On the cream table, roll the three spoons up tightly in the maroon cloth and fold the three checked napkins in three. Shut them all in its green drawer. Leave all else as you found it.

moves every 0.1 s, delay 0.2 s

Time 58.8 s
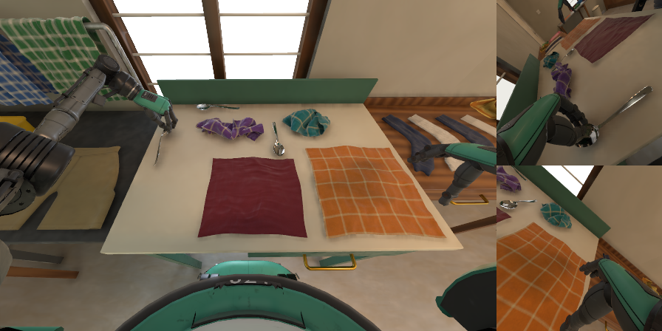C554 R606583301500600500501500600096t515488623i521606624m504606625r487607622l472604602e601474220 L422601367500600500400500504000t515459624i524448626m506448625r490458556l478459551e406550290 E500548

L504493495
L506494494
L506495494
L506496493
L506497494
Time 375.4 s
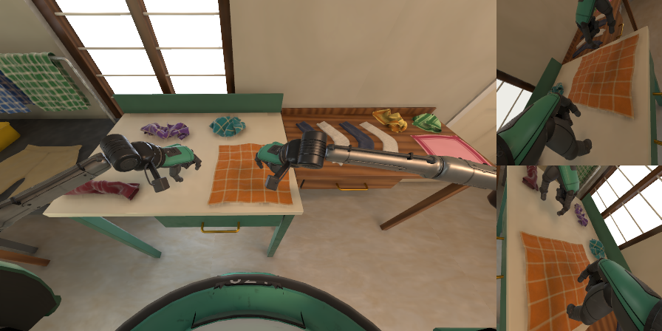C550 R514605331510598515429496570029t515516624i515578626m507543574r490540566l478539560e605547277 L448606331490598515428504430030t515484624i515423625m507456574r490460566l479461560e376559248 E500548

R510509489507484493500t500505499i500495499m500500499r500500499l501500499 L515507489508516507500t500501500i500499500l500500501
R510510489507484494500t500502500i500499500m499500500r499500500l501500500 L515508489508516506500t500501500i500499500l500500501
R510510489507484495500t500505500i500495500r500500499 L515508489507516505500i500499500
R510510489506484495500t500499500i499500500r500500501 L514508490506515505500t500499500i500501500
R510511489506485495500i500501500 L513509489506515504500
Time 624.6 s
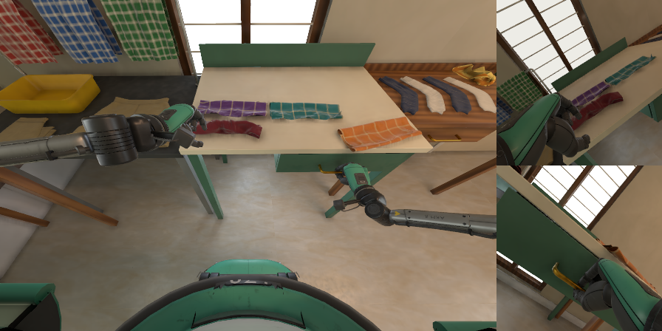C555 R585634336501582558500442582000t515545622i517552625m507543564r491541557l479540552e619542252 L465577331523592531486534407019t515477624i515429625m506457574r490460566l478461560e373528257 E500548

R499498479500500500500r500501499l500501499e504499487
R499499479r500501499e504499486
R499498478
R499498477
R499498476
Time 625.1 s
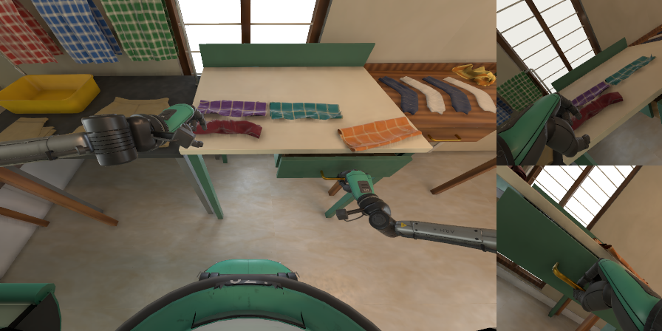C555 R585634329501582557501443582000t515545622i517552625m507545563r490542556l478542551e621542246 L465577332523592531486534407019t515477624i515429625m506457574r490460566l478461560e373528257 E500548

R499498476
R499498475
R499498475
R498498474
R498498474
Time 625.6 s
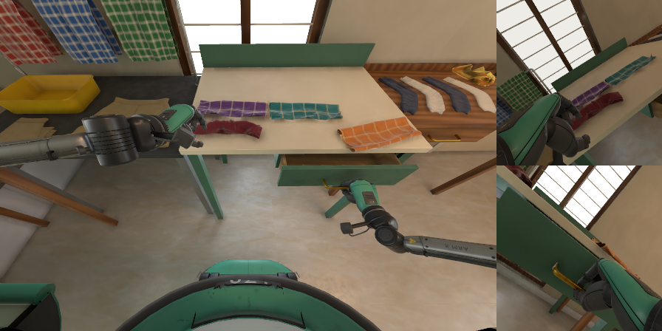C555 R585634319501582557501443582000t515544622i517552625m507545563r490543556l478542551e622541241 L465577332523592531486534407019t515477624i515429625m506457574r490460566l478461560e373528257 E500548

R498498475
R498498475
R498498475
R498498475
R498498476
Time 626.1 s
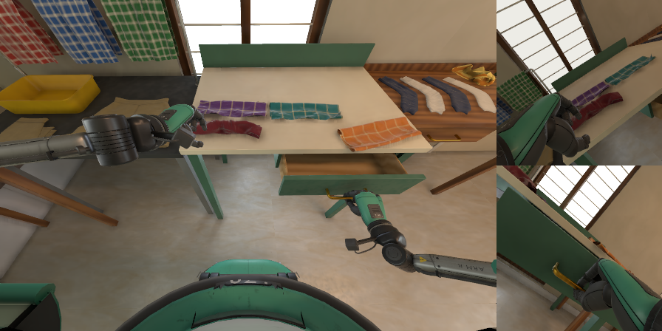C555 R585634309501582558501442582000t514545622i517552625m507545563r490543556l478542551e623539237 L465577332523592531486534407019t515477624i515429625m506457574r490460566l478461560e373528257 E500548

R498498478500499501500t507535478
R497498478
R497498479
R497498480
R497498481
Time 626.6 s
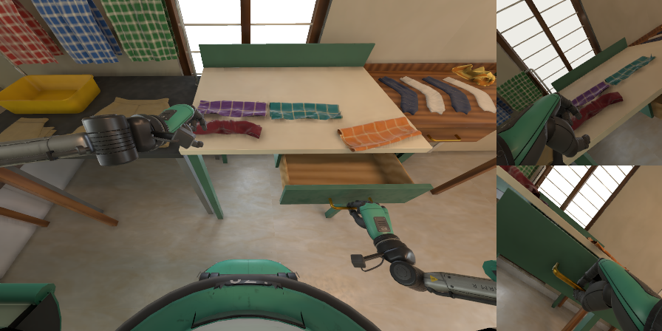C555 R585634300501582558501442582000t514545622i517552625m507545563r490543556l478542551e624538233 L465577332523592531486534407019t515477624i515429625m506457574r490460566l478461560e373528257 E500548

R497498482
R497497483
R497497486
Rt508535478
hold
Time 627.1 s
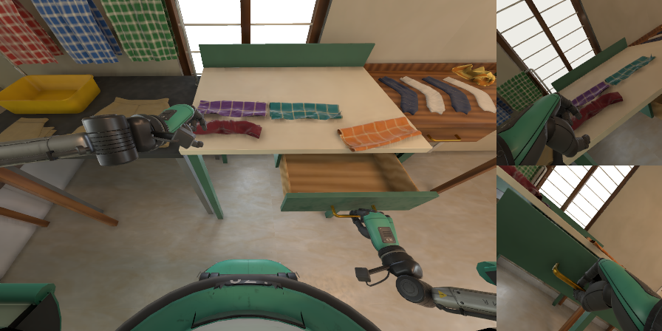C555 R585634294501582557501443582000t514545622i517552625m507545563r490543556l478542551e624537231 L465577332523592531486534407019t515477624i515429625m506457574r490460566l478461560e373528257 E500548

hold
R497498494
R497498492
R497497489
R497497488
R497498488i509460474
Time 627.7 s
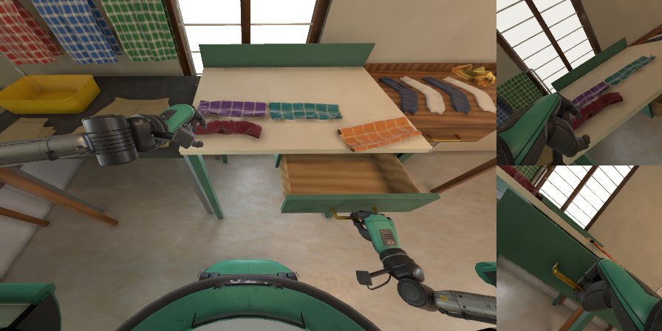C555 R585634292501582558501442582000t515545622i517552625m507545563r490543556l478542551e624537231 L465577332523592531486534407019t515477624i515429625m506457574r490460566l478461560e373528257 E500548

R497498489
R497497489
R497497489
R497498489
R497498489
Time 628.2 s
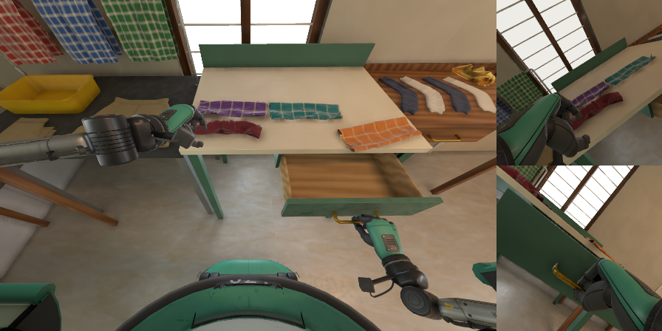C555 R585634289501582557501443582000t515545622i517552625m507545563r490543556l478542551e624536230 L465577332523592531486534407019t515477624i515429625m506457574r490460566l478461560e373528257 E500548

R497497489
R497497488
R497497489
R497498489
R497498489
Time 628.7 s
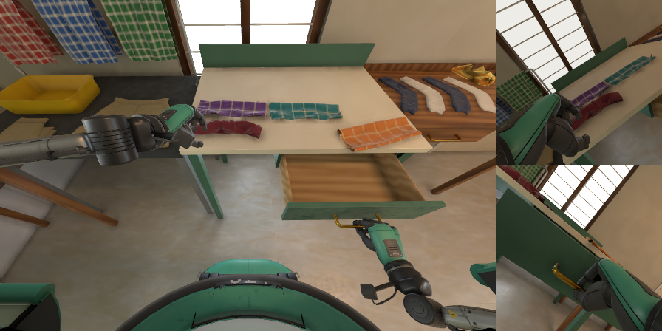C555 R585634286501582557501443582000t515545622i516552625m507545563r490543556l478542551e624536229 L465577332523592531486534407019t515477624i515429625m506457574r490460566l478461560e373528257 E500548

R498497488
R498497488
R498497489t508535478
R497498489
R497497488
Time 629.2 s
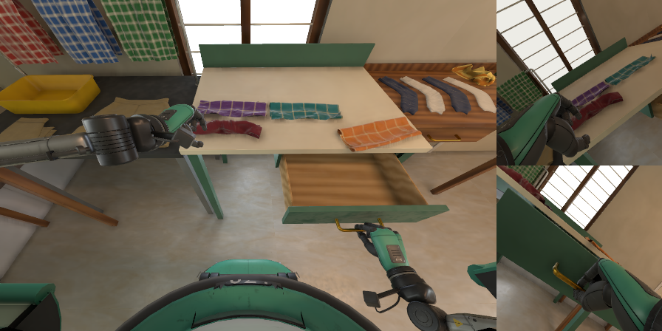C555 R585634283501582557501443582000t515545622i516552625m507545563r490543556l478542551e624536229 L465577332523592531486534407019t515477624i515429625m506457574r490460566l478461560e373528257 E500548

R498497488
R498497489
R498497489
R498497489
R498497489
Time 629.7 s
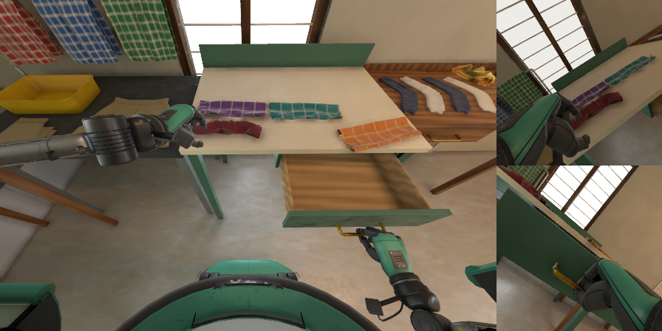C555 R585634280501582557501443582000t515545622i516552625m507545563r490543556l478542551e624536228 L465577332523592531486534407019t515477624i515429625m506457574r490460566l478461560e373528257 E500548

R498497489
R498497488
R498497488
R498497489
R498497489
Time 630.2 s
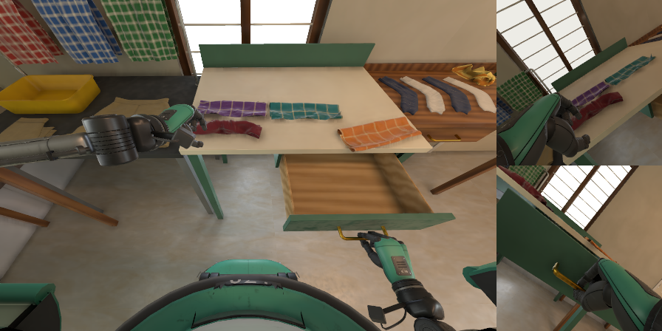C555 R585634277501582557501443582000t515545622i516552625m507545563r490543556l478542551e624536228 L465577332523592531486534407019t515477624i515429625m506457574r490460566l478461560e373528257 E500548

R498497489
R498497488
R498497488
R498497489
R498497489
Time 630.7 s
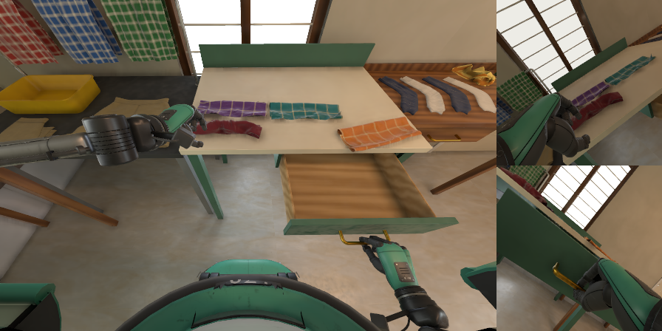C555 R585634273501582557501443582000t515545622i516552625m507545563r490543556l478542551e624536228 L465577332523592531486534407019t515477624i515429625m506457574r490460566l478461560e373528257 E500548

R498497489
R498497489
R498497489
R498497488
R498497488
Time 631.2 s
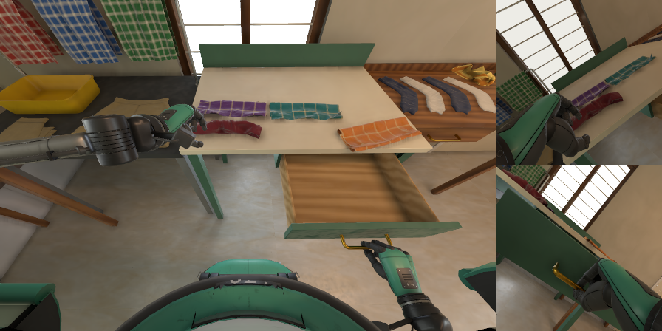C555 R585634270501582558501442582000t515545622i516552625m507545563r490543556l478542551e624536228 L465577332523592531486534407019t515477624i515429625m506457574r490460566l478461560e373528257 E500548

R498497488
R498497489
R498497489t509535478
R498497489
R498497488
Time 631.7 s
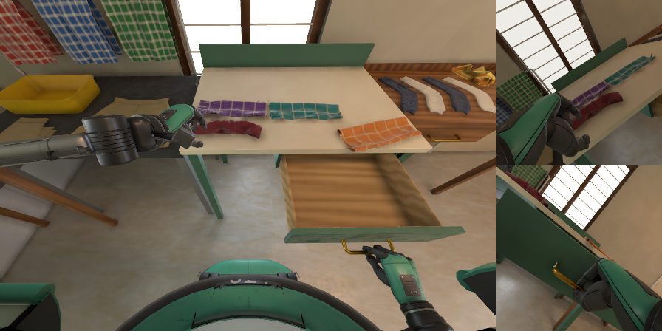C555 R585634267501582557501443582000t515545622i516552625m507545563r490543556l478542551e624536228 L465577332523592531486534407019t515477624i515429625m506457574r490460566l478461560e373528257 E500548

R498497488
R498497489
R498497489
R498497489
R498497489
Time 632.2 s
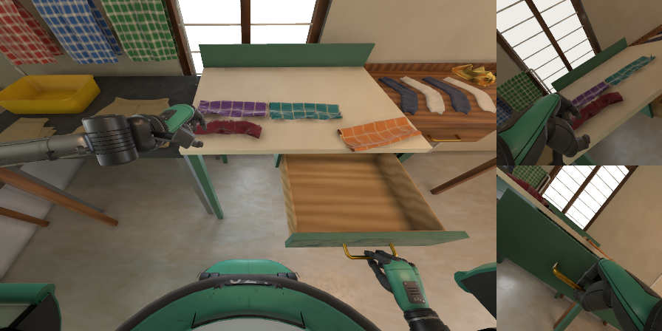C555 R585634264501582557501443582000t515544623i517552625m507545563r490543556l478542551e624537228 L465577332523592531486534407019t515477624i515429625m506457574r490460566l478461560e373528257 E500548

hold
hold
hold
R499499499
hold
Rt505535478
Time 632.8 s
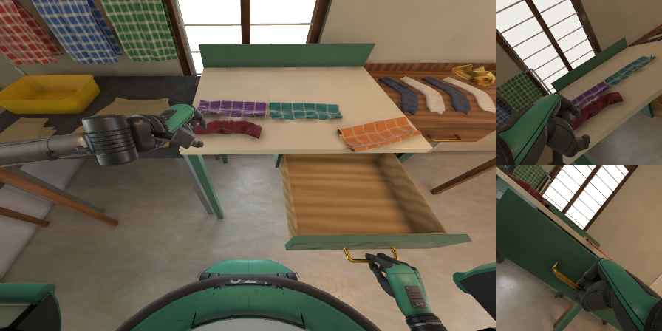C555 R585634262501582557501443582000t515544623i517552625m507545563r490543556l478542551e624537228 L465577332523592531486534407019t515477624i515429625m506457574r490460566l478461560e373528257 E500548

hold
Ri509461475
R500500500t507535479
Rt507534478
Rt506533478i509462475
Ri509463476
R500499499t504521487i506475487
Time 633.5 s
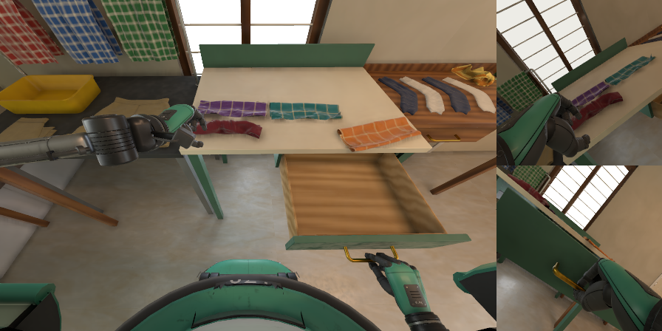C555 R585635263501582557501443582000t514545622i517552625m507545563r490543556l478542551e624537228 L465577332523592531486535407019t515477624i515429625m506457574r490460566l478461560e373528257 E500548

R499497496t501503497i502497499
R499496494t500496499i501506502
R499497495499499500500t499495500i500506502
Rt500497500i500503500
Rt500498500i500500499
Rt500496501i499503498m500500501r500500501l500500501
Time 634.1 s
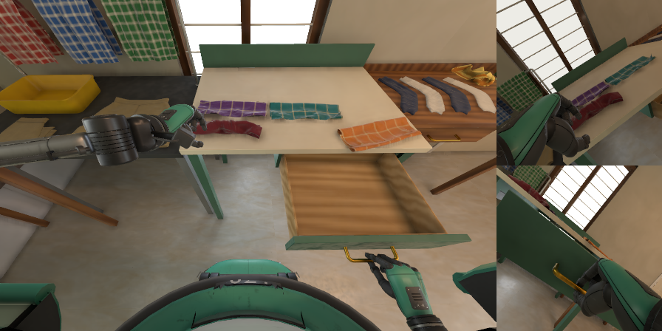C555 R585634262500582557500443582000t514541621i517559627m507545563r490543556l478542551e624536227 L465577332523592531486535407019t515477624i515429625m506457574r490460566l478461560e373528257 E500548

R500500501t500488502i498509498m500499505r500500503l500498504
Rt501487503i498512499m500499504r500499504l500499503
Rt501490502i498509501m500499507r500498507l501498505
Ri499503501m499500504r500499504l501500503
Rm499500506r500501504l500500503
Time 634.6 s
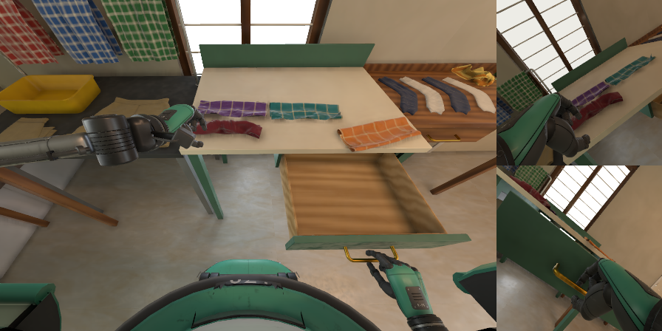C555 R585634262500582557500443582007t514532623i516564625m507544566r490542558l478541553e624536227 L465577332523592531486535407019t515477624i515429625m506457574r490460566l478461560e373528257 E500548

Rm500500502r500500502l500500502
Rm500500502r500499503
Rm500500502
Rl501500501
hold
R500497498
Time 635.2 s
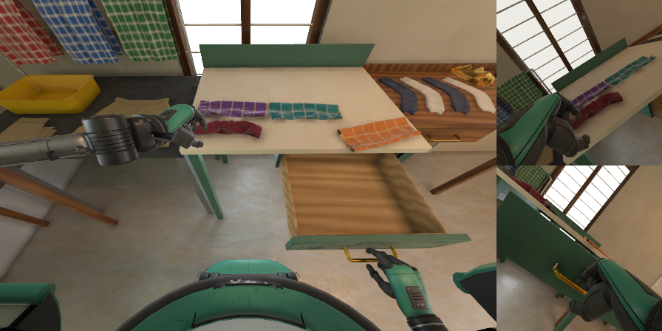C555 R585634262500582557500443582016t515525624i515570626m506543574r490540566l478540558e624536227 L465577332523592531486535407019t515477624i515429625m506457574r490460566l478461560e373528257 E500548

R500490491m500501500l500499501
R501482486501501501500t500499500i500501499
R502476487i500501500 L500499500500499501500
R505473492t500498500e500472489 Le502500503
R510469497i500501500e498464490
